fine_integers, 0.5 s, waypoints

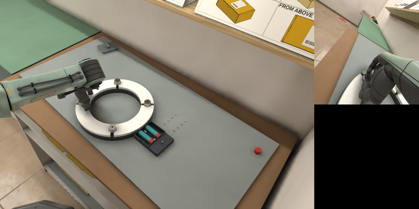R 487 92 809, 1 0 -100, 27 96 0, 16, tips 23 32 128, 23 81 131, 8 53 89, -14 48 80. Base. Camera 168 -549 1510, 53 45 -72, 68 -73 5
48654,9247,80865,4345,31007,29,1577,2257,3201,12848,2324,8114,13092,816,5262,8906,-1361,4815,8004,0,0,0

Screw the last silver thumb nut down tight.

48565,9505,80878,-6401,30783,33,1548,2258,3222,12905,2325,8118,13088,817,5211,8853,-1361,4815,8015,0,1,1
